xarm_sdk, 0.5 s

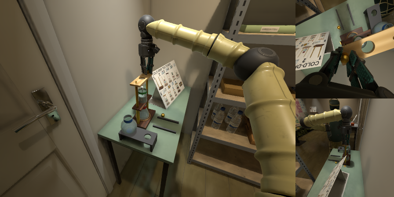R 830 -36 1027, 1 0 -100, -43 90 0, 23. Head -3 33. Camera 139 -5 1273, 84 -4 -54, -5 -100 0
arm.set_servo_cartesian([829.6, -36.1, 1026.7, -179.9, 0.3, -154.3])
arm.set_gripper_position(173)
head.move(-3.0, 33.0)

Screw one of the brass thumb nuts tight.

arm.set_servo_cartesian([828.9, -35.3, 1026.4, -179.9, 0.3, -188.8])
arm.set_gripper_position(3)
